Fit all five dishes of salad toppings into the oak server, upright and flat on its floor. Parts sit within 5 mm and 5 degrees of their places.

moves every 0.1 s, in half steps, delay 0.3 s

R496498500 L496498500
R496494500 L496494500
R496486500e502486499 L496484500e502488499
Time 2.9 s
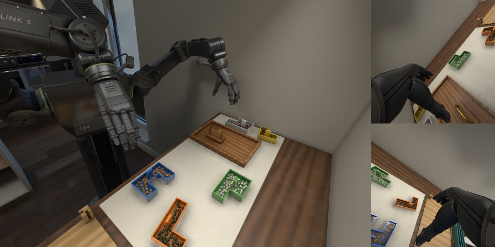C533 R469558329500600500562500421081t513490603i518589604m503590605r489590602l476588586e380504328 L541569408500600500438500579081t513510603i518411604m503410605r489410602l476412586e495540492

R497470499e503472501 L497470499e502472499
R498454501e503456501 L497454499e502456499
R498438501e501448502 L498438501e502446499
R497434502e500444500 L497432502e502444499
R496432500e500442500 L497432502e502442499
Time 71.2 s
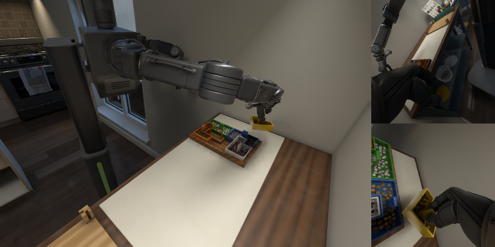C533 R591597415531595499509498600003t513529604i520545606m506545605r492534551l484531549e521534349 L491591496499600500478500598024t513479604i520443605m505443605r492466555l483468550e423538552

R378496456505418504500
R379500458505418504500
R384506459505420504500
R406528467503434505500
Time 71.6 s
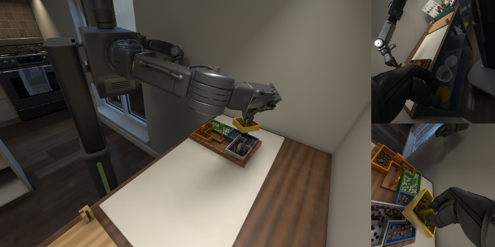C533 R573597409528595514466496594003t513529604i520545606m506545605r492534551l484531549e514535339 L491591496499600500478500598024t513479604i520443605m505443605r492466555l483468550e423538552

R430550476503452505500
R458558486
R477552493501486502500
R489534498
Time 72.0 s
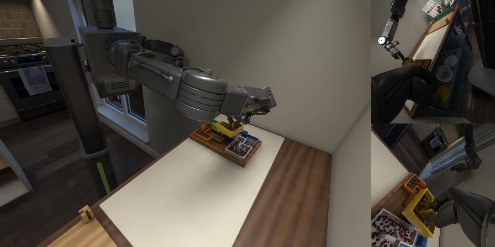C533 R555598403519595526431494572003t513529604i520545606m506545605r492534551l484531549e509535334 L491591496499600500478500598024t513479604i520443605m505443605r492466555l483468550e423538552

hold
R496506500
hold
hold
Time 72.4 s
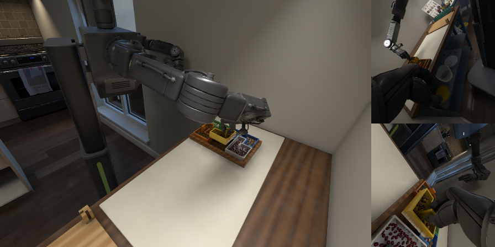C533 R550606401514595529423492563003t513529604i520545606m506545605r492534551l484531549e510537335 L491591496499600500478500598024t513479604i520443605m505443605r492466555l483468550e423538552

hold
R497504499499498503500e511496510
R497510499499496503500
R497516499
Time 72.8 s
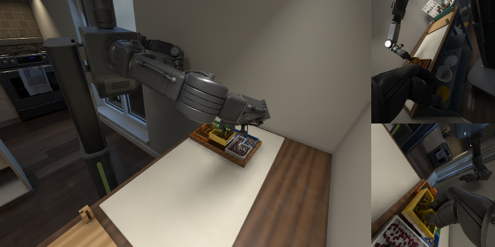C533 R550607401514595529423492563003t513529604i520545606m506545605r492534551l484531549e510538335 L491591496499600500478500598024t513479604i520443605m505443605r492466555l483468550e423538552

R497518499
R496524500500498500500
R496528500
R496532500
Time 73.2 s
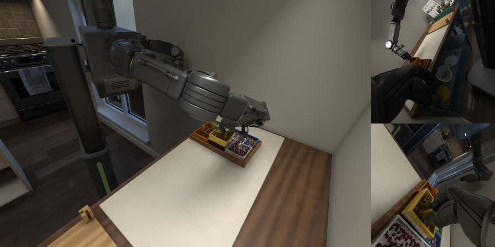C533 R550609401512595529422491562003t513529604i520545606m506545605r492534551l484531549e511537336 L491591496499600500478500598024t513479604i520443605m505443605r492466555l483468550e423538552

R497534499
R498528501
R497522499
R498512501
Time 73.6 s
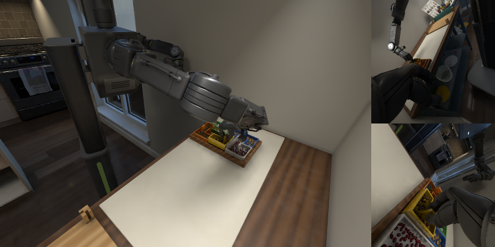C533 R550614401512595529422491561003t513529604i520545606m506545605r492534551l484531549e512539338 L491591496499600500478500598024t513479604i520443605m505443605r492466555l483468550e423538552

R496506500
hold
hold
hold
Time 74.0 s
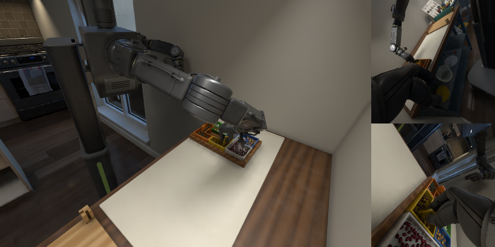C533 R550618401512595529422491562003t513529604i520545606m506545605r492534551l484531549e513540339 L491591496499600500478500598024t513479604i520443605m505443605r492466555l483468550e423538552

Rt502514495i498492497m499494497l500499501
Rt501505499i499497499m500498499
Rt500499500i500501500m500501500l500501500
Rt500499500i500501500m500501500l500501499
Rt500498500i500502500m500502500
R498500501t500498500i500502500m500502500
Rt500495500i500507500m500507500r500500501
Rt500492500i500511500m500511500r500500502l500501501
Rt500495500m499509500r500499502l500501500
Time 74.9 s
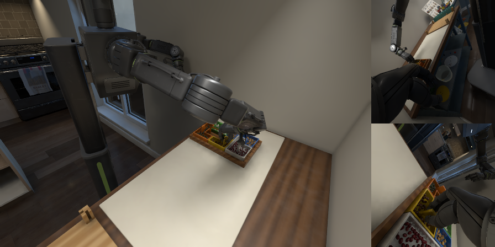C533 R550618401512595529422491562007t513527605i520547606m506547606r492534551l483531548e513540339 L491591496499600500478500598024t513479604i520443605m505443605r492466555l483468550e423538552

Rt500498500r500500502l500501500
Rl500501500
Rr500500502
R497496499
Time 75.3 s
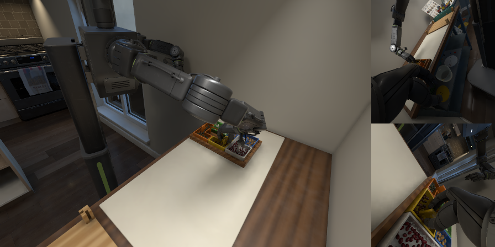C533 R550618401512595529422491561023t513521604i520557606m506557606r492533552l483532549e514540339 L491591496499600500478500598024t513479604i520443605m505443605r492466555l483468550e423538552

R497486499l500500501
R497468499r499500501
R498440501
R498416501l500501501
R498404501r500501501
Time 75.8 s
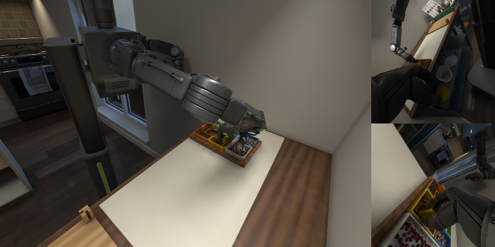C533 R550617401512595529422491562024t513521605i520558606m505557606r492533554l483532549e513540339 L491591496499600500478500598024t513479604i520443605m505443605r492466555l483468550e423538552

R496404500
R496420500
R497440499
R498462501
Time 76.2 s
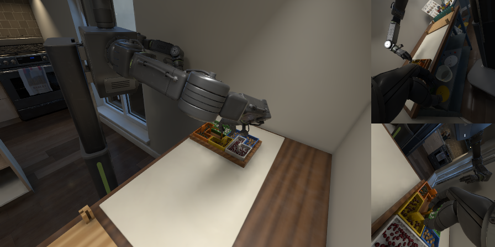C533 R550605401512595529422492562024t513521605i520558606m505557606r492534555l482533550e511537336 L491591496499600500478500598024t513479604i520443605m505443605r492466555l483468550e423538552

R498478501
hold
hold
hold
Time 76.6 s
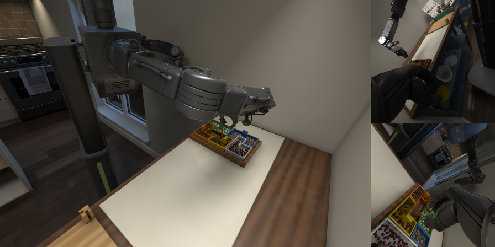C533 R550596401512595529422492562024t513521605i520558606m505557606r492534556l482533551e509535334 L491591496499600500478500598024t513479604i520443605m505443605r492466555l483468550e423538552

hold
hold
hold
hold
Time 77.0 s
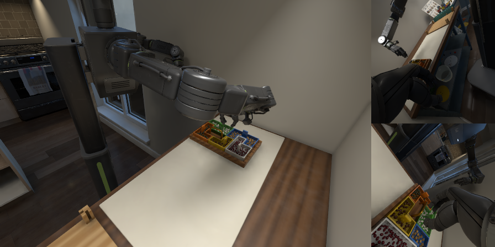C533 R550595401512595529422491562024t513521605i520558606m505557606r492534556l482533551e509535333 L491591496499600500478500598024t513479604i520443605m505443605r492466555l483468550e423538552

hold
hold
hold
hold
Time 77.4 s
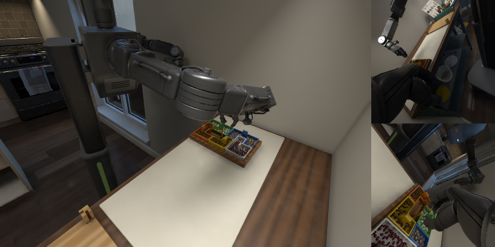C533 R550595401512595529422491562024t513521605i520558606m505557606r492534556l482533551e509535333 L491591496499600500478500598024t513479604i520443605m505443605r492466555l483468550e423538552

done
